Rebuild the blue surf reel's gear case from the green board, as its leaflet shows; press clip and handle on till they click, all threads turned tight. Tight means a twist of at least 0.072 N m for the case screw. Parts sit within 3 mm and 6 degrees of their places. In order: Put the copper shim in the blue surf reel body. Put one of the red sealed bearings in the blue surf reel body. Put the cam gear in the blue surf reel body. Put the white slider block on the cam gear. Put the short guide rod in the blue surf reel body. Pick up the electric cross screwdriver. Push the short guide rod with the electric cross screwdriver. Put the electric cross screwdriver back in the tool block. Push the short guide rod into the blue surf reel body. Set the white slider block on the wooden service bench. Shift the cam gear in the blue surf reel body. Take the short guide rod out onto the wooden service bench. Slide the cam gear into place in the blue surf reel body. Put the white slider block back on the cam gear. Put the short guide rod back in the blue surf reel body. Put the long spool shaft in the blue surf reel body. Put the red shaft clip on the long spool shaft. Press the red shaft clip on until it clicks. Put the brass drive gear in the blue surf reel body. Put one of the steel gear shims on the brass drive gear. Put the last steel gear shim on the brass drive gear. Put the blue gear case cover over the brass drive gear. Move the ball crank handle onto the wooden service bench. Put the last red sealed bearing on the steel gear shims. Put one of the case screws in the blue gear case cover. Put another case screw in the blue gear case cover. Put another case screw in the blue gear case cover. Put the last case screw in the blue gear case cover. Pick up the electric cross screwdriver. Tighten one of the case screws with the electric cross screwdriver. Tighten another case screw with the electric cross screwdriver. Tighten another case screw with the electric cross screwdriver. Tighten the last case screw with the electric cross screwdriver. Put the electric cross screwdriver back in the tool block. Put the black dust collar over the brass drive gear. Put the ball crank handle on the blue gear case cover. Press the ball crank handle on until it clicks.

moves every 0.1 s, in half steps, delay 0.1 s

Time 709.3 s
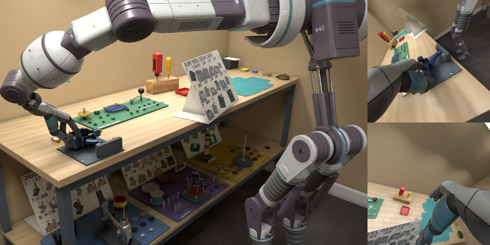C521 R540503693500600500456500590119t521486652i530630654m506630655e645497718 L393635528497600494436493423000t545404618i540365650m507450580e464519495

L500502500
hold
hold
hold
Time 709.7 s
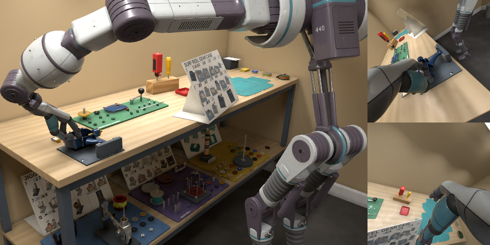C521 R540503693500600500456500590119t521486652i530630654m506630655e645497718 L393635528497600494436493423000t545404618i540365650m507450580e464519495

L500500502i500497498
hold
hold
Li500496499
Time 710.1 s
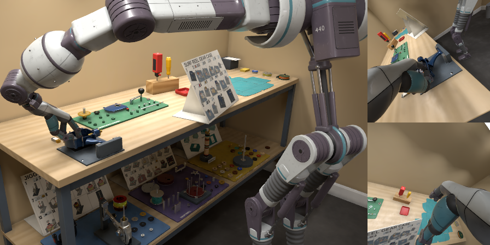C521 R540503693500600500456500590119t521486652i530630654m506630655e645497718 L393635528497600494436493424000t545404618i540365649m507450580e464519494

hold
hold
L502502502i500497499
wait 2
Li501496499
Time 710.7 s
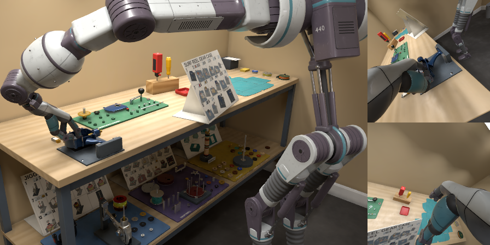C521 R540503693500600500456500590119t521486652i530630654m506630655e645497718 L393635528497600494436493423000t545404618i540365650m507450580e464519494

hold
Li501495499
hold
L501502504i501495498
Li501494497
hold
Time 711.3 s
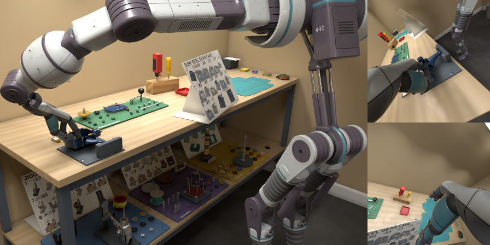C521 R540503693500600500456500590119t521486652i530630654m506630655e645497718 L393635528497600494436494423000t545404618i540365651m507450580e464519494

hold
L502500502
L502496502i501493497
hold
